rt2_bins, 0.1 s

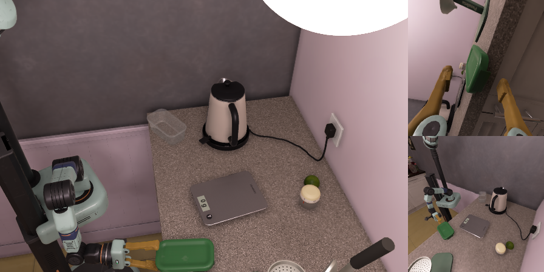R 159 -364 10, 82 -56 -8, -11 -2 -99, 90. Camera -62 -942 1080, 41 59 -70, 82 -57 0

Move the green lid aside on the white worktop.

0 128 128 127 129 122 127 102
